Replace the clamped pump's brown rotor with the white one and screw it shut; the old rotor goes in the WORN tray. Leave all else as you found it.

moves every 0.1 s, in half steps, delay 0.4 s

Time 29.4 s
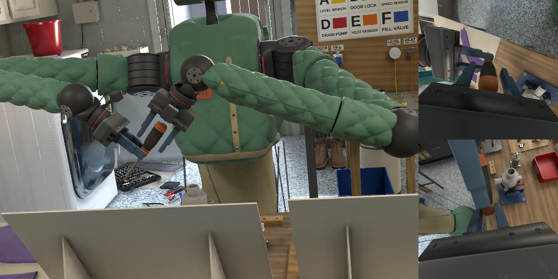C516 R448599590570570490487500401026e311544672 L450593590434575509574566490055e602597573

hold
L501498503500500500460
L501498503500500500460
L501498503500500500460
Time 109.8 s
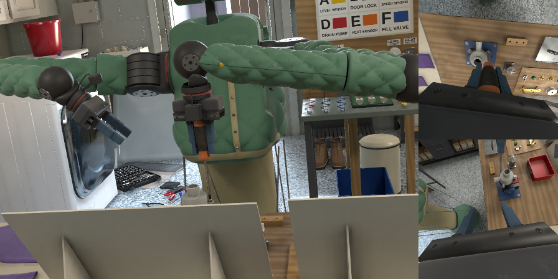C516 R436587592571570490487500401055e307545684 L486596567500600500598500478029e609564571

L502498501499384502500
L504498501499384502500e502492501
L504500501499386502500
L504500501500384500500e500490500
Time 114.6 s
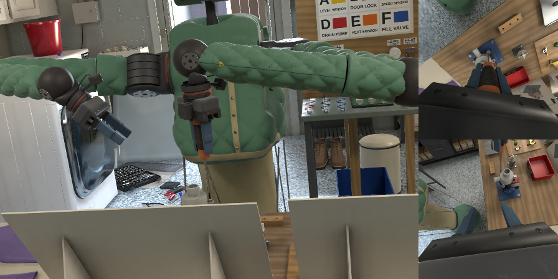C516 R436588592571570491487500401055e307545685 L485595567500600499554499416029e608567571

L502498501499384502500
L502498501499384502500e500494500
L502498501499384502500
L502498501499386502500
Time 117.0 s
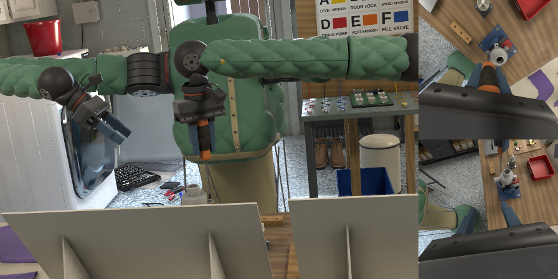C516 R436588592571570490487500401055e307545684 L486595567500600499413499451029e611553573

hold
L501496503
L501492503500508500500
L501490503500546500500
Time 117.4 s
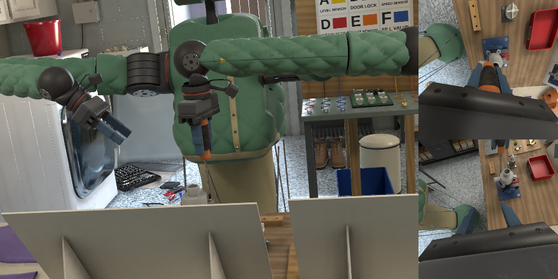C516 R436588592571570490487500401055e307545684 L486595567500600499452499412029e611550573

L503492503500588500500
L504496501500610500500e493520496
L504498501500616500500
L502496501500614500500
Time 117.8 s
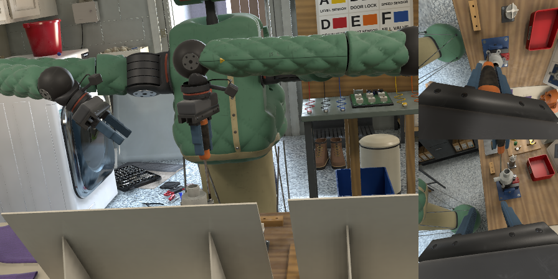C516 R436588592571570491487500401055e307545684 L486595567500600499449500414029e611550573

L501496503500614500500
L502498501500612500500e491516495
L502498501500614500500
L502496501498614499500
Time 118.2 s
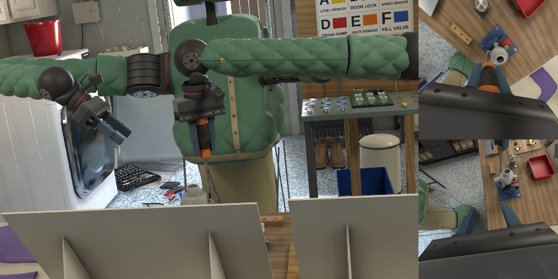C516 R436588592571570490487500401055e307546685 L486595567500600500403500475029e611553573

L501498503498614499500
L501498503500614500500e493518496
L501496503501614498500
L504496501500614500500
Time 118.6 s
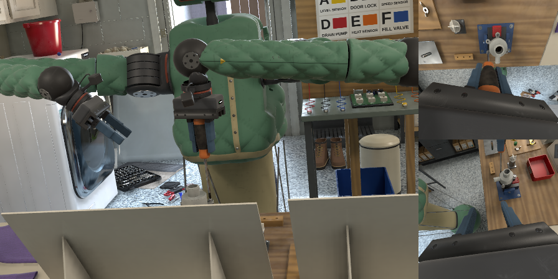C516 R436588592571570490487500401055e307545685 L486594567500600500414500552029e611556573

L501496503500616500500e493518496
L503498503500616500500
L501496503498614499500
L501498503498614499500e495516496
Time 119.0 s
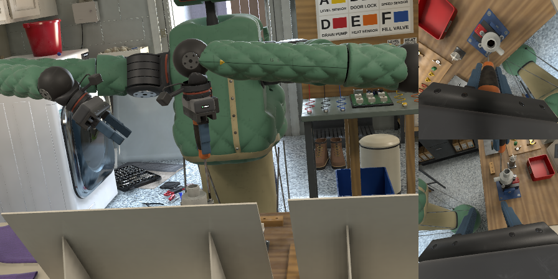C516 R436588592571570490487500401055e307545685 L486594567500600500478500597029e610559572

L502496501500614500500
L503498503500614500500
L503498503500614500500
L501498503500612500500e490510497
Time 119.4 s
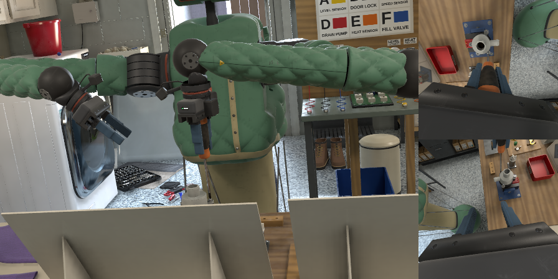C516 R436588592571570490487500401055e307545685 L485594567500600500556500583029e609562572

L501496503500614500500
L503496503500614500500
L503496503500612500500
L503498503500612500500e492512498
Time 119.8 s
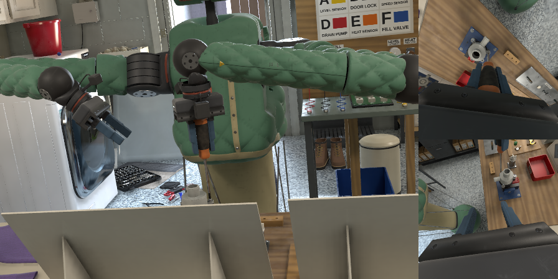C516 R436588592571570491487500401055e307545685 L485595567500600500599500517029e609565571

L503498503500614500500
L502498501499558502500
L501504503499470502500
L502502501500408500500
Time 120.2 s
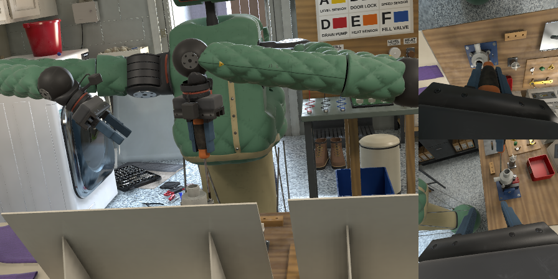C516 R436588592571570490487500401055e307546685 L485594567500600500580500440029e608567571

L501502503500390500500e499492497
L501500503500386500500
L502500501499386502500
L502500501499386502500
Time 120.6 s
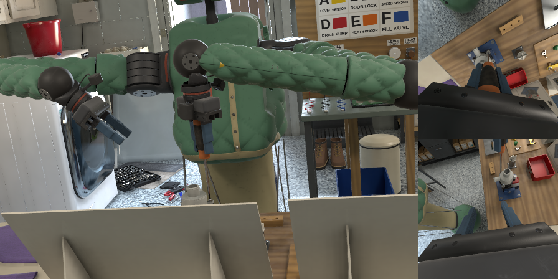C516 R436588592571570490487500401055e307545684 L486595567500600500576500435029e608568571

L502500501499386502500
L502500501500386500500e496492499
L502500501500388500500
L504500501500388500500
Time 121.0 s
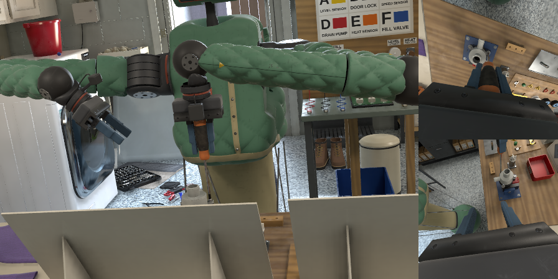C516 R436588592571570490487500401055e307546685 L485595567500600500600500500029e609566571

L504500501497386501500e500496500
L504500501499384502500
L504500501500386500500e500488500
L502500501500386500500
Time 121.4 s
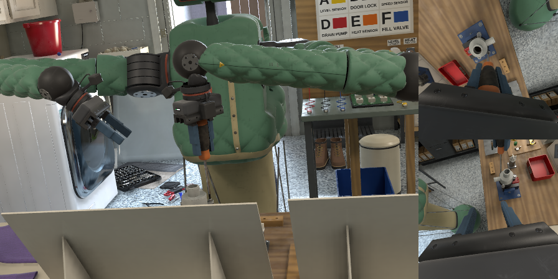C516 R436588592571570491487500401055e307545684 L485595567500600500570500572029e609564571

L501500503500386500500
L503500503500386500500
L503500503500384500500e498492499
L503500503500386500500
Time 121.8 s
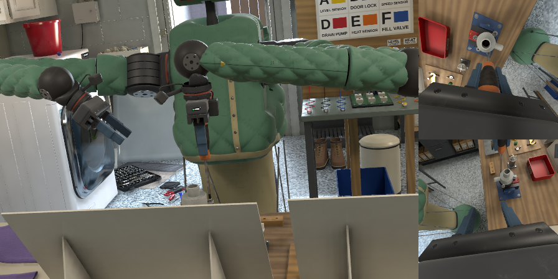C516 R436588592571570491487500401055e307545684 L486595567499600500495500600029e610562572

L503500503500386500500
L503500503500384500500e498492499
L503500503500386500500
L501500503500388500500e498488499
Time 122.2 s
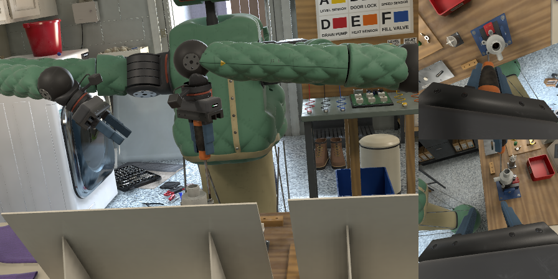C516 R436588592571570490487500401055e307545684 L486595567500600500425500566029e610559572

L501500503500386500500
L501498503500386500500
L501494503500386500500e498486499
L503492503499414502500
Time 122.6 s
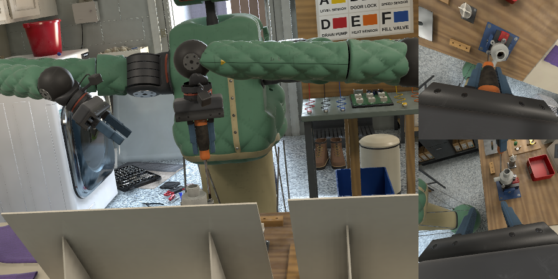C516 R436588592571570491487500401055e307545684 L486595567500600499400500491029e611556573

L503490503500494500500
L503494503500570500500
L501496503500608500500e489516494
L502498501500614500500
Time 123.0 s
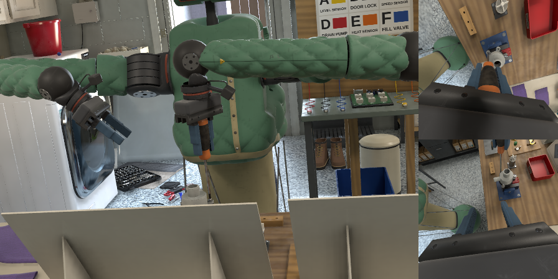C516 R436588591571570491487500401055e307545684 L486595567500600500437500422029e611553573

L502496501500612500500
L504498501500614500500
L502496501498616499500e491516495
L501498503498614499500
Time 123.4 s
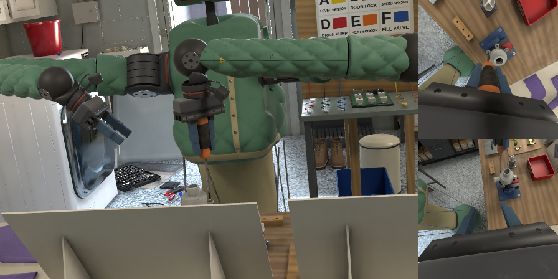C516 R436588592571570490487500401055e307545685 L486594567500600500409500459029e611553573

L501496503500614500500
L503498503500614500500
L502496501500614500500e495516496
L501498503500616500500
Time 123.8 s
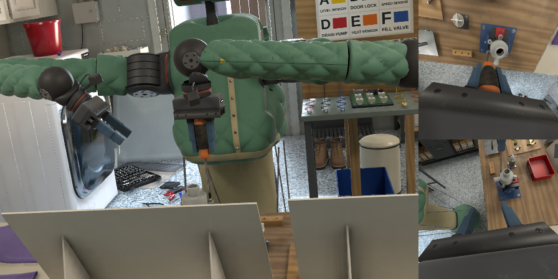C516 R436588592571570491487500401055e307545685 L486594566500600499407500537029e611557572

L501498503501616498500
L501498503498614499500e493520496
L502496501498614499500
L504496501500616500500
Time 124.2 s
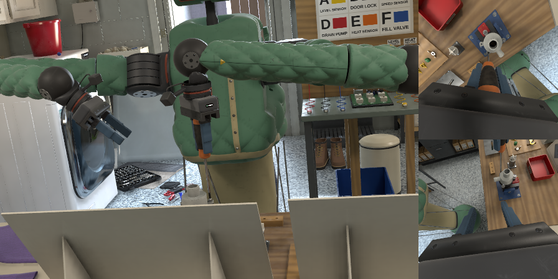C516 R436588592571570491487500401055e307545685 L486594567500600500462500593029e610560572

L503498503500616500500e490514497
L501498503500614500500
L501496503500612500500
L501496503500616500500e493518496
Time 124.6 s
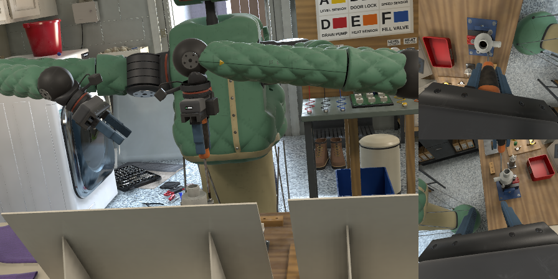C516 R436588592571570490487500401055e307545685 L486594567500600499541501591029e609562572

L503496503500616500500
L503496503498614499500e495510496
L503498503500616500500
L501496503500612500500
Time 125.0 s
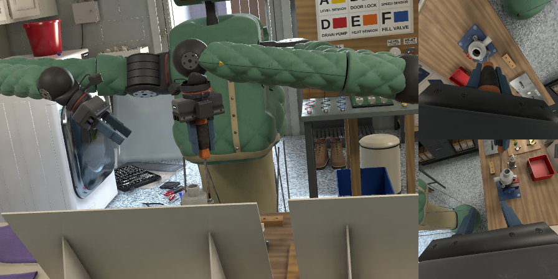C516 R436588592571570490487500401055e307545685 L485594567500600500595500533029e609565571

L501498503500616500500e492512498
Re501500490 L503498503500614500500
L503500503500578500500e496502499
L503506503500536500500e498496499
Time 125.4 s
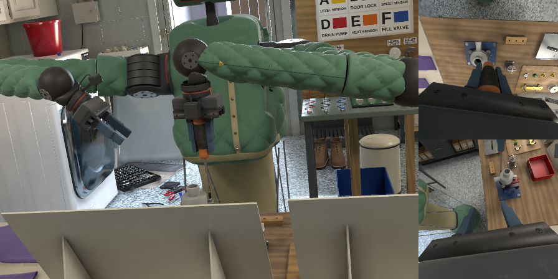C516 R436588592571570490487500401055e307546685 L486594567500600500589500455029e608567571

hold
hold
hold
L502502501499454502500
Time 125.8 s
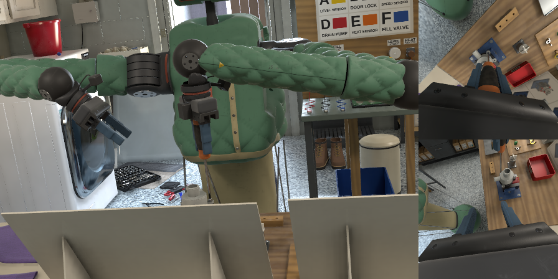C516 R436588592571570491487500401055e307546684 L486595567500600500543499410029e608568571

L502502501499410502500e501498498
L502502501499386502500
L502500501500382500500e498488499
L501500503499382502500
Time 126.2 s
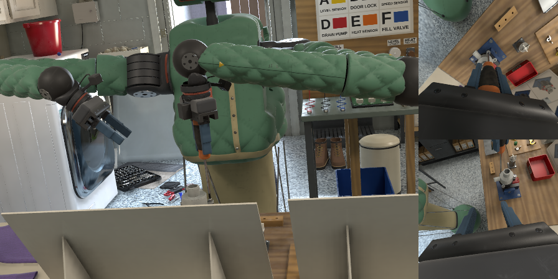C516 R436588592571570491487500401055e307546684 L486595567500600499544499410029e608566571

L501500503499384502500
L502500501500386500500
L502500501500386500500e496492499
L502500501500386500500
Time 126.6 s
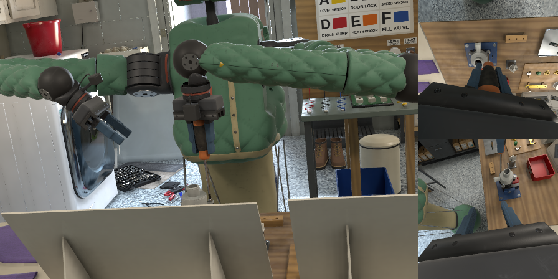C516 R436588592571570491487500401055e307546684 L486595567500600500595500468029e609564571

L504500501499386502500
L504500501499386502500e502494501
L504500501500386500500
L502500501500386500500
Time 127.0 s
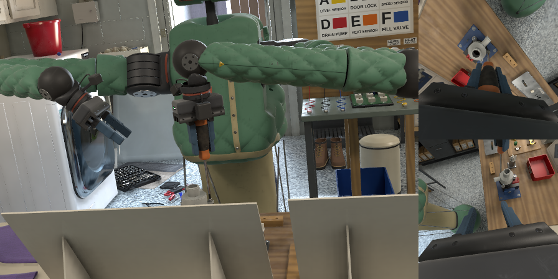C516 R436588592571570491487500401055e307546684 L485595567500600500588500547029e609562572

L501500503500388500500e498492499
L503500503500386500500
L503500503500386500500
L504500501500384500500e498490499
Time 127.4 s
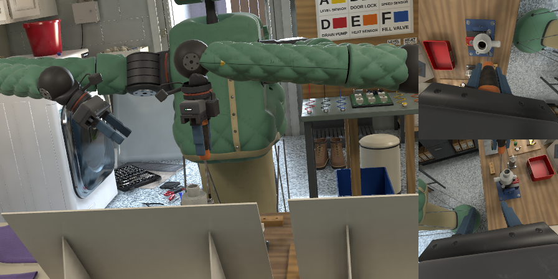C516 R436588592571570490487500401055e307545684 L486595567499600500527500596029e610560572

L503500503500388500500
L503500503500386500500
L503500503500384500500e494486500
L503500503500388500500
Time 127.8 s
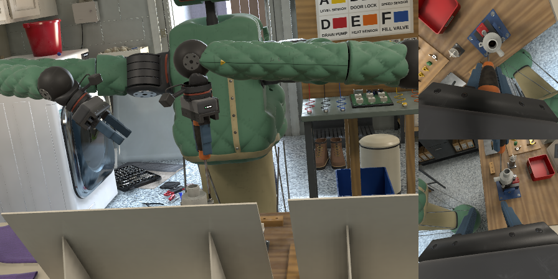C516 R436588592571570490487500401055e307546684 L486595567500600500449500586029e611557572

L503500503500386500500
L501500503500384500500
L501498503500386500500e496488499
L501496503500388500500
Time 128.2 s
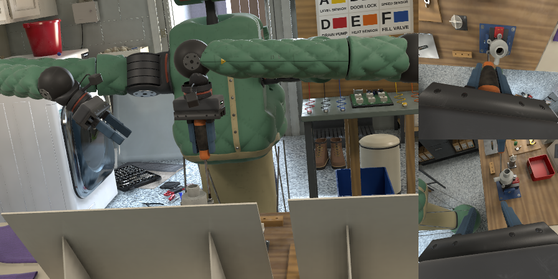C516 R436588592571570491487500401055e307545684 L486595567499600500403499523029e611554573

L503492503500388500500e496480501
L503490503500442500500
L503492503500530500500
L501496503500592500500
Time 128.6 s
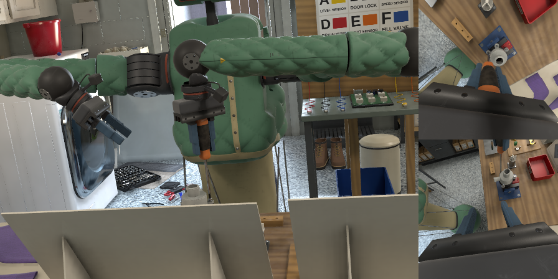C516 R436588592571570491487500401055e307546684 L486595567500600500422500437029e611549573

L502498501500610500500e494522494
L502496501500614500500
L504496501500612500500
L503498503500614500500e491520495
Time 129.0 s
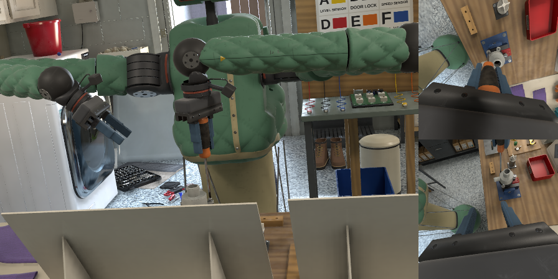C516 R436588592571570490487500401055e307546685 L486594567500600500420500440029e611549573

L501496503500614500500
L501496503498614499500
L502496501498614499500
L502498501500614500500e491516495
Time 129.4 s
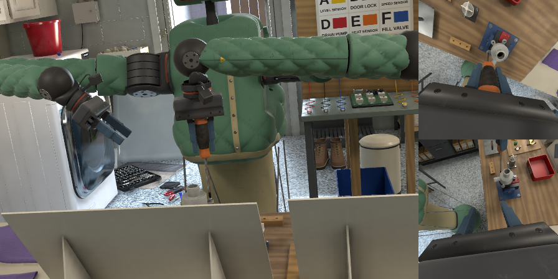C516 R436588592571570491487500401055e307546684 L486594567500600500400500506029e611552573

L502498501500614500500
L501498503500616500500
L501498503500612500500
L501496503500614500500e493516496
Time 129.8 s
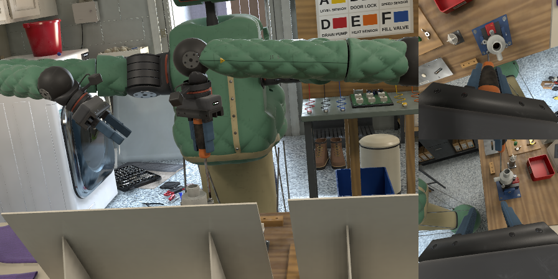C516 R436588592571570490487500401055e307546685 L486594567500600499435500576029e611556573

L501496503498614499500
L503496503498614499500
L503498503500612500500
L504498501500616500500e490516497
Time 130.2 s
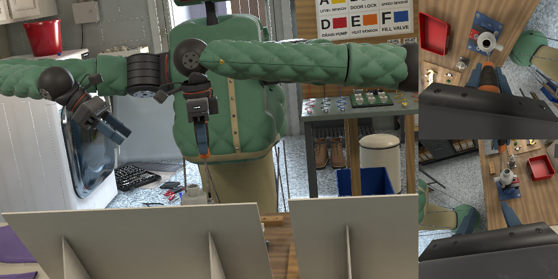C516 R436588592571570491487500401055e307546685 L486594567500600500511500599029e610559572

L502498501500614500500
L501496503498614499500
L501496503500614500500e495516496
L503498503500616500500
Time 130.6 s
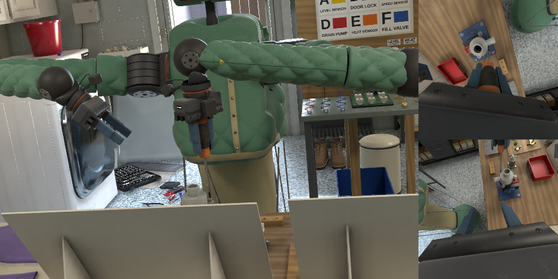C516 R436588592571570490487500401055e307546685 L486594567500600500579500561029e610561572

L503496503500612500500
L503498503500614500500e493518496
L503496503500614500500
L501498503500588500500
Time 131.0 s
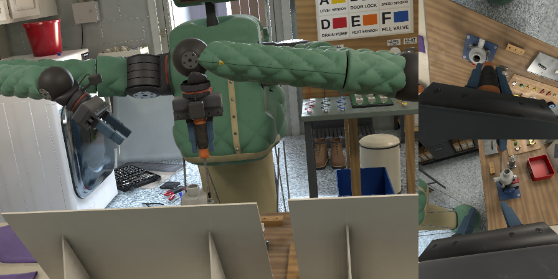C516 R436587592571570491487500401055e307546685 L485594567500600500599500485029e609564571

L501502503500508500500e497504497
L501504503499430502500e498498499
L504502501499392502500
L501500503499386502500
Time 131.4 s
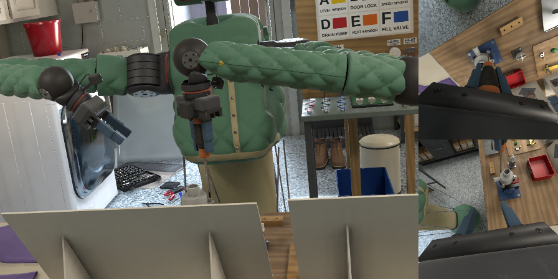C516 R436588592571570491487500401055e307546684 L486594567500600500558500419029e609566571

L502500501500386500500e496492499
L502500501500386500500
L502500501499384502500
L502500501500386500500
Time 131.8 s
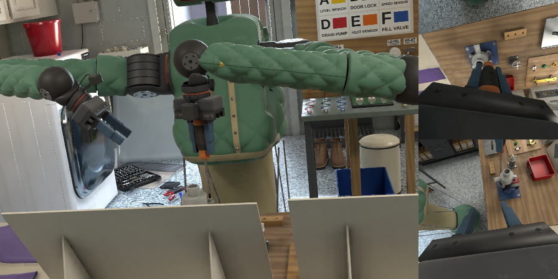C516 R436588592571570490487500401055e307546685 L486595567500600500588500453029e609566571

L502500501500386500500e496492499
L502500501500386500500
L504500501497386501500
L504500501497388501500e502494501
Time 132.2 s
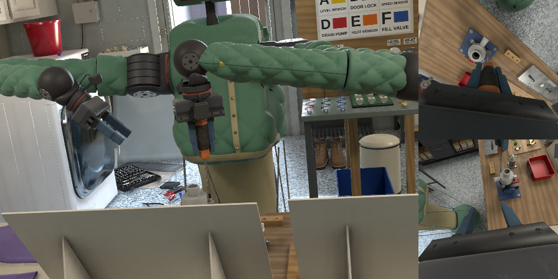C516 R436588592571570490487500401055e307546684 L486595567500600500591500541029e609563571

L504500501500384500500
L502500501500386500500e496490499
L501500503500386500500
L503500503500386500500
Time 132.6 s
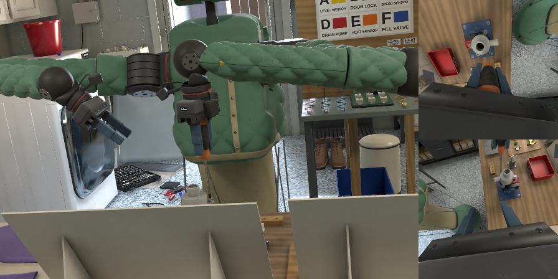C516 R436588592571570491487500401055e307546684 L486595567500600500543500590029e610561572

L503500503500388500500e500490500
L503500503500386500500
L503500503500386500500
L503500503500384500500e498490499
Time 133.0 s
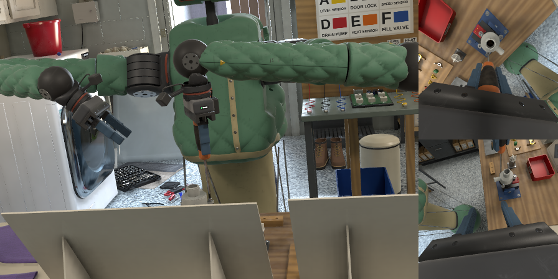C516 R436588592571570491487500401055e307546684 L486595567500600500464500593029e610558572

L503500503500384500500
L503500503500388500500
L501500503500386500500e498488499
L501500503500386500500
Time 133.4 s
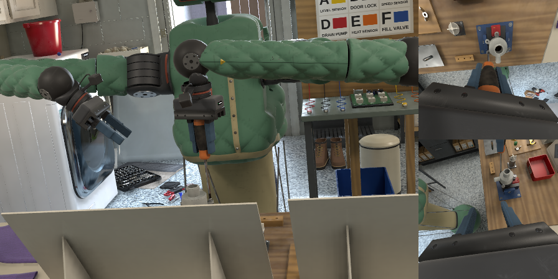C516 R436588592571570491487500401055e307546684 L486595567500600500408500538029e611556573

L501500503500388500500
L503500503500388500500e498490499
L503500503499422502500
L503500503500464500500
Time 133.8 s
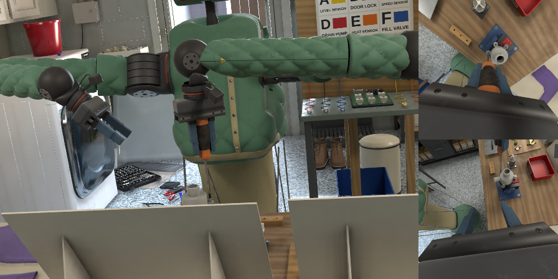C516 R436588592571570491487500401055e307546684 L486595567500600500408500460029e611552573

hold
L501500503
L501498503
L503486503
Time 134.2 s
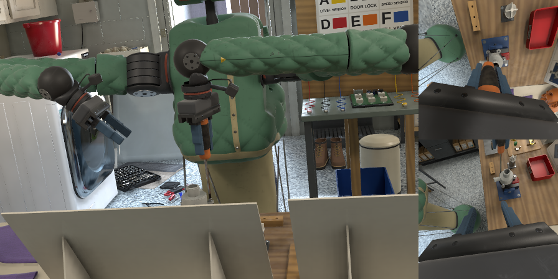C516 R436588592571570490487500401055e307545684 L486595567500600499451499413029e612549574

L506470502
L530456499500508500500
L558456495500518500500
L588466492499526502500
